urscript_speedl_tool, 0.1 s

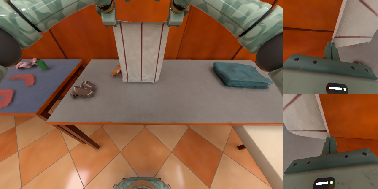R 135 102 576, 0 55 83, 1 -83 55, 2. L -130 102 578, 0 55 83, 1 83 -55, 2. Base. Head 0 48. Camera 1288, 0 74 67, 100 0 0

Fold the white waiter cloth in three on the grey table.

speedl(in_tool([0.002, -0.052, -0.012, 0.14, 0.01, 0.01]), a=5) # right
rq_move(255) # right
speedl(in_tool([-0.002, 0.047, -0.012, -0.16, 0.01, 0.00]), a=5) # left
rq_move(255) # left
set_base([0.000, 0.000, 0.00])
set_head([0.00, 0.00])
